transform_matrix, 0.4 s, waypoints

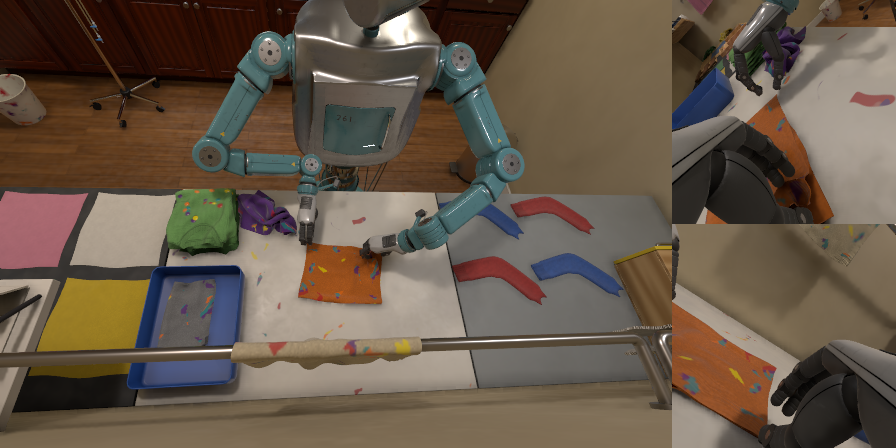R 415 -139 36, 48 6 -88, 86 -23 45, 21, tips 15 29 124, 21 64 125, 4 65 125. L 465 69 32, 0 0 -100, 3 100 0, 34, tips 15 -22 124, 21 -72 126, 4 -71 126. Base. Camera 799 -144 905, -45 9 -89, 3 100 9
right matrix: 0.174 0.861 0.478 0.415 0.972 -0.227 0.056 -0.139 0.157 0.455 -0.877 0.036; gripper: 0.021; thumb: 0.015 0.029 0.124; index: 0.021 0.064 0.125; middle: 0.004 0.065 0.125
left matrix: -1.000 0.030 0.002 0.465 0.030 1.000 -0.001 0.069 -0.002 -0.001 -1.000 0.032; gripper: 0.034; thumb: 0.015 -0.022 0.124; index: 0.021 -0.072 0.126; middle: 0.004 -0.071 0.126
base: 0.000 0.000 0.000

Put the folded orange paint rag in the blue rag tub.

right matrix: 0.115 0.899 0.422 0.417 0.982 -0.166 0.087 -0.139 0.148 0.404 -0.903 0.057; gripper: 0.033; thumb: 0.015 0.020 0.124; index: 0.021 0.073 0.125; middle: 0.004 0.073 0.125
left matrix: -1.000 0.030 0.001 0.465 0.030 1.000 -0.001 0.068 -0.001 -0.001 -1.000 0.049; gripper: 0.045; thumb: 0.015 -0.014 0.124; index: 0.021 -0.080 0.126; middle: 0.004 -0.079 0.126
